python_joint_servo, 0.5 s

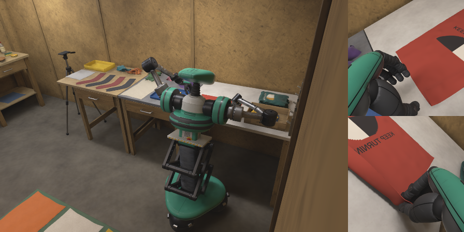R joints 76 82 -66 143 53 -63 59, 444 -187 33, 3 8 -100, 98 18 5, 0, tips 15 44 124, 22 51 126, 3 48 126, -13 47 121, -27 49 109. L joints 12 147 -9 129 4 14 149, 480 225 116, -4 -31 -95, -98 21 -3, 47, tips 15 -16 124, 21 -78 125, 4 -78 125, -12 -78 122, -28 -80 109. Torso joints 142. Base. Camera -1386 -656 1164, 74 42 -53, 46 -88 -5
right.servo_j([1.328, 1.429, -1.154, 2.500, 0.922, -1.105, 1.030])
right.gripper.move(0.000)
right.move_thumb(0.015, 0.044, 0.124)
right.move_index(0.022, 0.051, 0.126)
right.move_middle(0.003, 0.048, 0.126)
right.move_ring(-0.013, 0.047, 0.121)
right.move_little(-0.027, 0.049, 0.109)
left.servo_j([0.209, 2.563, -0.158, 2.253, 0.078, 0.237, 2.598])
left.gripper.move(0.047)
left.move_thumb(0.015, -0.016, 0.124)
left.move_index(0.021, -0.078, 0.125)
left.move_middle(0.004, -0.078, 0.125)
left.move_ring(-0.012, -0.078, 0.122)
left.move_little(-0.028, -0.080, 0.109)
torso.move(0.142)
base.move(0.000, 0.000, 0.000)

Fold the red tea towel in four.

right.servo_j([1.434, 1.345, -1.193, 2.427, 1.149, -1.271, 0.959])
right.gripper.move(0.032)
right.move_thumb(0.015, 0.022, 0.124)
right.move_index(0.020, 0.071, 0.125)
right.move_middle(0.005, 0.070, 0.125)
right.move_ring(-0.012, 0.067, 0.121)
right.move_little(-0.028, 0.070, 0.109)
left.servo_j([0.204, 2.561, -0.157, 2.253, 0.076, 0.233, 2.597])
left.move_middle(0.004, -0.077, 0.125)
left.move_little(-0.027, -0.080, 0.109)
torso.move(0.143)
